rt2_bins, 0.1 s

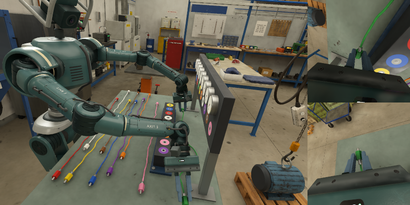R 645 -371 70, 22 -69 -69, -98 -15 -16, 19. L 628 258 62, 16 22 -96, -97 -15 -20, 19. Base. Camera 578 -759 562, -12 90 -42, 98 17 7

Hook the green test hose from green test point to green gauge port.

0 129 148 139 131 127 139 255 127 120 134 118 116 139 254 128 128 128
